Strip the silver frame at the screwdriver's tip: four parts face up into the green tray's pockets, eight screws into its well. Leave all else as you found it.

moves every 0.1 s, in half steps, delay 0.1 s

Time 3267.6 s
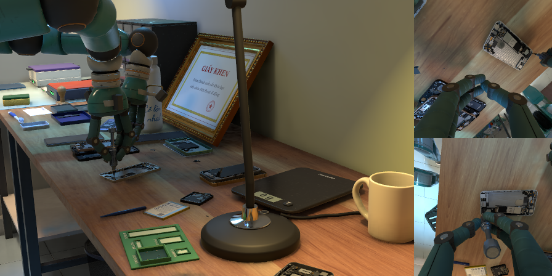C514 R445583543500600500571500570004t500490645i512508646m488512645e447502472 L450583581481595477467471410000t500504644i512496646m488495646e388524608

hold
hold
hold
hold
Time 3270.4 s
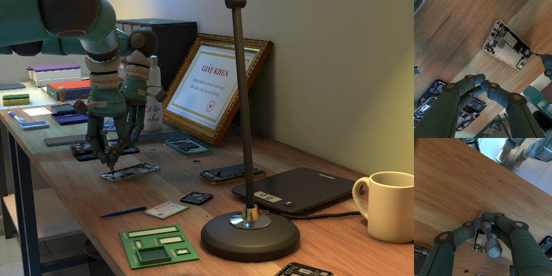C514 R445583541500600500416500554003t500490644i512508646m488512645e447504469 L450583581481595477467471410000t500504644i512496646m488495646e388524609

R500506500
hold
hold
hold
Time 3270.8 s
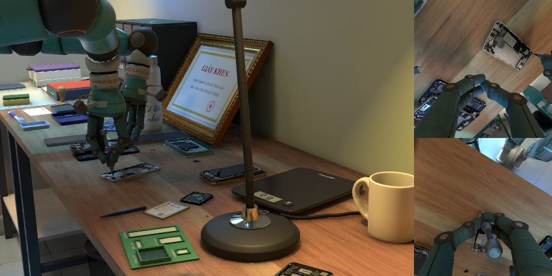C514 R445583541500600500416500554003t500490644i512508646m488512645e447504469 L450583581481595477467471410000t500504644i512496646m488495646e388524609

R502500498
R500494498
hold
R500496500t500514494i500494498m500483493
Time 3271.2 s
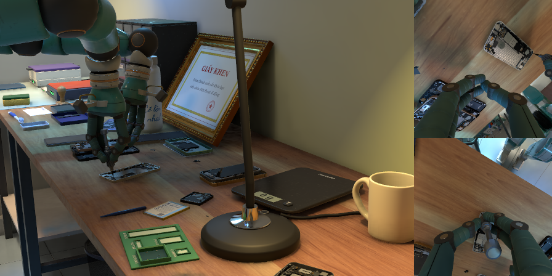C514 R445583541500600500416500554003t500490644i512508646m488512645e447503469 L450583581480595477467471410000t500504644i512496646m488495646e388524609

R502500498t500513495m500484493
R502502500
R500506500t500513494
hold
